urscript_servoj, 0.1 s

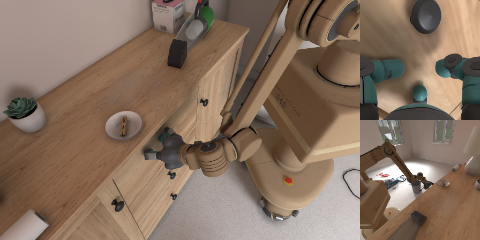R joints -23 72 157 -58 71 -42, 695 95 127, 61 -61 -50, 42 79 -45, 47, tips 0 -34 109, 29 17 110, -29 17 110. Torso joints 14. Camera 696 505 726, -12 -65 -75, -98 20 -1
servoj([-0.4019, 1.2618, 2.7390, -1.0157, 1.2398, -0.7409])
rq_move(165)
set_thumb([0.000, -0.034, 0.109])
set_index([0.029, 0.017, 0.110])
set_middle([-0.029, 0.017, 0.110])
set_torso([0.014])

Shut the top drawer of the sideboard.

servoj([-0.4228, 1.2479, 2.7482, -1.0073, 1.2640, -0.7330])
rq_move(111)
set_thumb([0.000, -0.058, 0.119])
set_index([0.037, 0.021, 0.117])
set_middle([-0.042, 0.024, 0.119])
